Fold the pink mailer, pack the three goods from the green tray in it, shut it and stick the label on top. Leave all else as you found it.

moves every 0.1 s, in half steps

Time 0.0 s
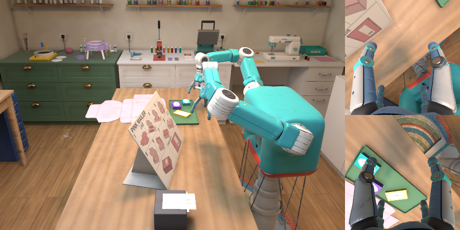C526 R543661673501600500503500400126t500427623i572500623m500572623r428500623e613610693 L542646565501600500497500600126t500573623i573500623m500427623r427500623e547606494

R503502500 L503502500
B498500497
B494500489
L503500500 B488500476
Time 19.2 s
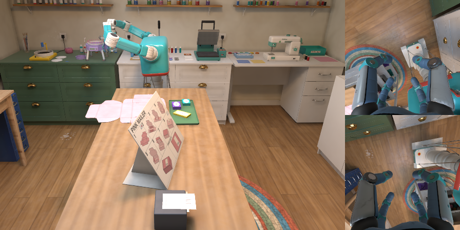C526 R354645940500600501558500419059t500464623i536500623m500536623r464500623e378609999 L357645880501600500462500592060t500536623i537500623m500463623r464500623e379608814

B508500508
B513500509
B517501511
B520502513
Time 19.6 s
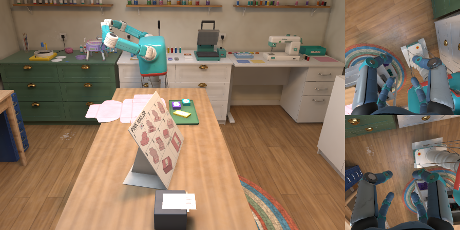C526 R346645936500600501562500422059t500464623i536500623m500536623r464500623e368609999 L352645876501600500457500590060t500536623i537500623m500463623r464500623e378608811

B524502514
B529503513
B533504514
B536505515
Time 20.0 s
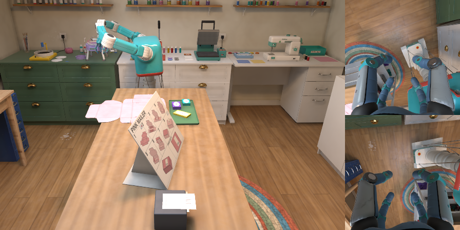C526 R331645926500600501569500427059t500464623i536500623m500536623r464500623e349609995 L342645867501600500449500586060t500536623i537500623m500463623r464500623e374608805

B539505515
B543506514
B547507516
B550507518
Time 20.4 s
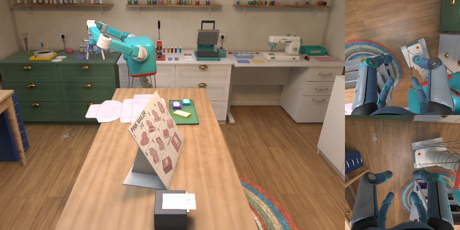C526 R311645911500600501576500435059t500464623i536500623m500536623r464500623e321609982 L329645854500600500440500580060t500536623i537500623m500463623r464500623e367608796

B553508521
R501498498 L501498498 B556509522
B559510524
B561510526
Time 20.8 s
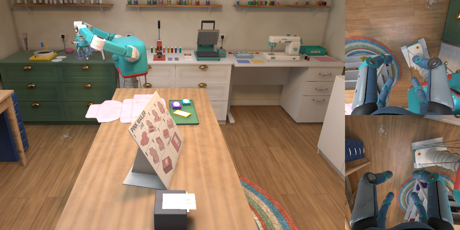C526 R290645893500600501583500445059t500464623i536500623m500536623r464500623e289609963 L315645838500600500431500573060t500536623i537500623m500463623r464500623e359608784

B564511528
B567512529
B570513531
B572514533
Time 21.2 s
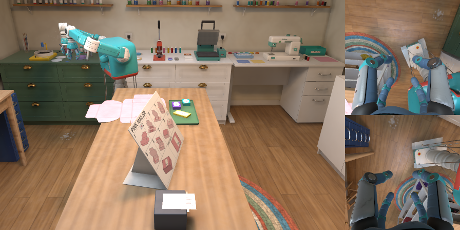C526 R264645862500600501592500460059t500464623i536500623m500536623r464500623e255609934 L297645812500600500420500560060t500536623i537500623m500463623r464500623e351608768

B573514533
B576515533
B578516535
B578517538
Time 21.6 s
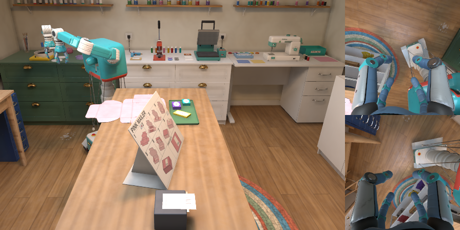C526 R243645827500600501597500476059t500464623i536500623m500536623r464500623e222609897 L284645783500600500411500545060t500536623i537500623m500463623r464500623e345608750

B579518537
B579519536
B580519537
B580521538
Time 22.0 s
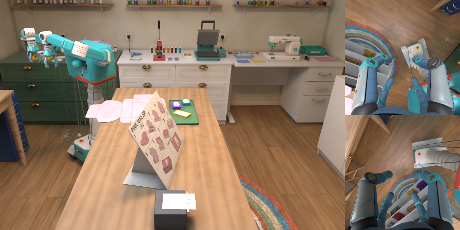C526 R228645787500600501600500494059t500464623i536500623m500536623r464500623e195609853 L276645752500600500404500529060t500536623i537500623m500463623r464500623e341608729

B579521537
B578522536
B577523535
L503498500 B576524535
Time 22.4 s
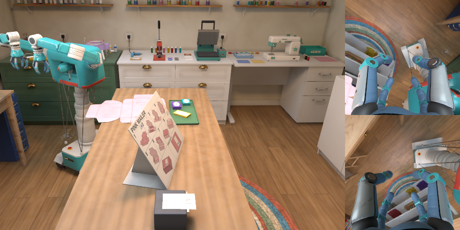C526 R219645745500600501599500511059t500464623i536500623m500536623r464500623e175609804 L273645719500600501401500511060t500536623i537500623m500463623r464500623e342608709

B575525534
B573526534
B571527532
B569528530
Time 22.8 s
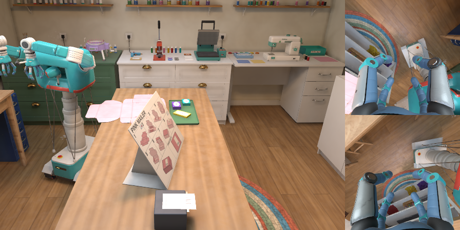C526 R218645705499600501596500528059t500464623i536500623m500536623r464500623e165609754 L276645688500600501400500495060t500536623i537500623m500463623r464500623e345608689

B567529528
B565529528
B562530526
B559531524
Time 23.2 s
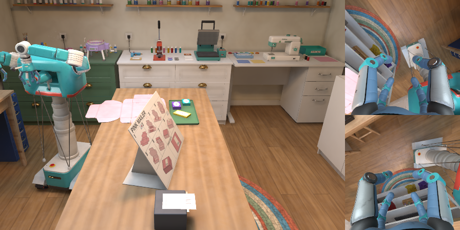C526 R223645668499600501591500542059t500464623i536500623m500536623r464500623e163609709 L282645660500600501402500480060t500536623i537500623m500463623r464500623e351608671

R502496501 B556532521
B553533519
B550534517
B547535516
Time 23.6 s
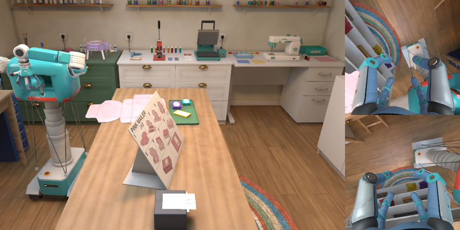C526 R231645638499600501585500553059t500464623i536500623m500536623r464500623e166609671 L291645638500600501405500468060t500536623i537500623m500463623r464500623e358608657

B542536513
B539537509
B536537506
B531538504
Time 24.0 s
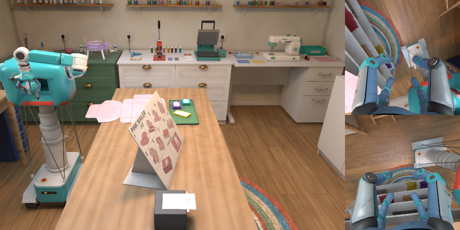C526 R239645617499600500580500561059t500464623i536500623m500536623r464500623e172609642 L299645622500600501409500459060t500536623i537500623m500463623r464500623e364608647

B527539502
R499496507 B525539498
B521540498
L501500493 B518540501
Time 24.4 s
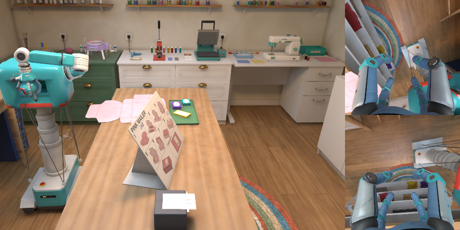C526 R243644608499600500577501564059t500464623i536500623m500536623r464500623e177609625 L303644616500600500410500456060t500536623i537500623m500463623r464500623e368608641

B515539498
B512538493
B507538491
B504537488
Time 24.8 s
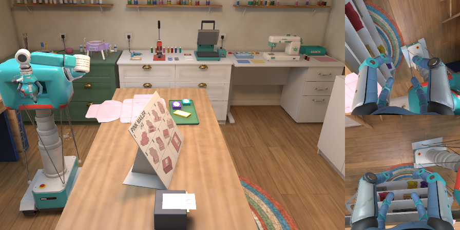C526 R247645602499600500576500566059t500464623i536500623m500536623r464500623e180609618 L306645610500600500412500453060t500536623i537500623m500463623r464500623e370608638

B502537491
B503538501
B505538514
B508538523
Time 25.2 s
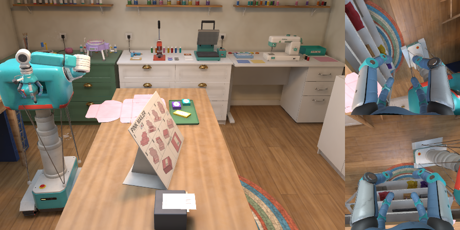C526 R248645601499600500575500566059t500464623i536500623m500536623r464500623e181609616 L307645610500600500412500453060t500536623i537500623m500463623r464500623e371608638

B510537528
B512535531
R502498497 B514534535
L504500498 B515532539
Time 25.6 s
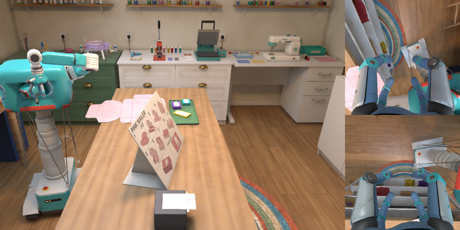C526 R264645594499600500567500575059t500464623i536500623m500536623r464500623e195609602 L321645610500600500418500442060t500536623i537500623m500463623r464500623e381608645

B517530544
B519528552
B519526556
B522525562
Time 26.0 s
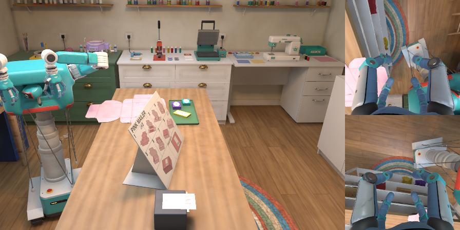C526 R287645587499600500552501585059t500464623i536500623m500536623r464500623e215609585 L340645614500600500430500429060t500536623i537500623m500463623r464500623e392608657

B527527571
B531528575
R507500498 B534529573
B536532578
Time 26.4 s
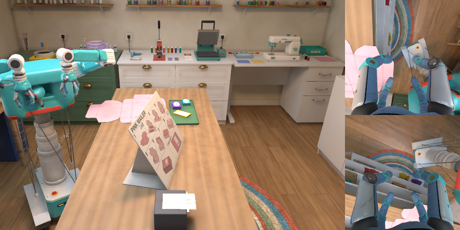C526 R312645584499600500532500595059t500464623i536500623m500536623r464500623e242609566 L359645621500600500447500415060t500536623i537500623m500463623r464500623e399608675

L503498500 B539535584
B541538585
B543541585
B544545583
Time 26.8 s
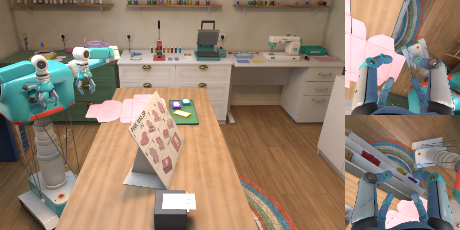C526 R342645584500600500506500600059t500464623i536500623m500536623r464500623e278609551 L378645632500600501471501404060t500536623i537500623m500463623r464500623e403608696

B544548582
B541552570
B536555559
B531558559
